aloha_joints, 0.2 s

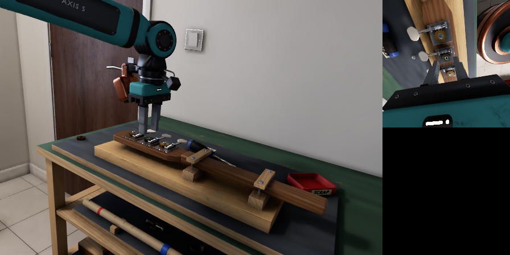R joints 21 -3 105 0 78 -108, 583 -204 124, 0 0 -100, -100 7 0, 35. Camera 66 -582 335, 86 42 -30, 47 -88 11
[0.374, -0.057, 1.832, 0.004, 1.363, -1.878, 0.32]

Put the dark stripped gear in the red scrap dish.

[0.373, -0.054, 1.852, 0.004, 1.341, -1.877, 0.32]
